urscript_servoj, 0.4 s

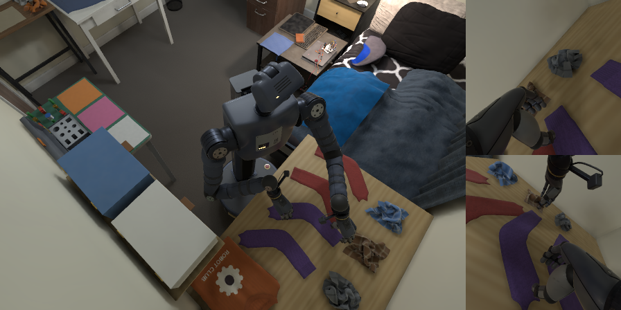R joints 12 16 -53 131 -2 -95 37, 363 -14 70, 0 0 -100, 95 33 0, 46, tips 15 18 124, 21 78 125, 4 81 125, -12 80 122, -28 82 109. L joints 29 21 -32 102 10 -87 41, 576 163 74, 0 0 -100, -99 -14 0, 50, tips 15 -15 124, 21 -79 126, 4 -80 125, -12 -80 122, -27 -82 109. Torso joints 720. Base. Camera 553 -333 1310, -41 15 -90, 41 91 -3
servoj([0.2134, 0.2876, -0.9172, 2.2930, -0.0380, -1.6649, 0.6502]) # right
rq_move(133) # right
set_thumb([0.015, 0.018, 0.124]) # right
set_index([0.021, 0.078, 0.125]) # right
set_middle([0.004, 0.081, 0.125]) # right
set_ring([-0.012, 0.080, 0.122]) # right
set_little([-0.028, 0.082, 0.109]) # right
servoj([0.5111, 0.3669, -0.5642, 1.7841, 0.1679, -1.5250, 0.7210]) # left
rq_move(123) # left
set_thumb([0.015, -0.015, 0.124]) # left
set_index([0.021, -0.079, 0.126]) # left
set_middle([0.004, -0.080, 0.125]) # left
set_ring([-0.012, -0.080, 0.122]) # left
set_little([-0.027, -0.082, 0.109]) # left
set_torso([0.720])
set_base([0.000, 0.000, 0.0000])

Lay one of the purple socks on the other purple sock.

servoj([0.1600, 0.3168, -0.9442, 2.2551, -0.0815, -1.5735, 0.6738]) # right
rq_move(122) # right
set_thumb([0.015, 0.015, 0.124]) # right
set_index([0.021, 0.080, 0.125]) # right
set_middle([0.004, 0.079, 0.125]) # right
set_little([-0.027, 0.082, 0.109]) # right
servoj([0.4715, 0.3601, -0.5769, 1.7275, 0.1326, -1.4424, 0.7376]) # left
rq_move(122) # left
set_thumb([0.015, -0.014, 0.124]) # left
set_base([0.000, 0.000, 0.0003])
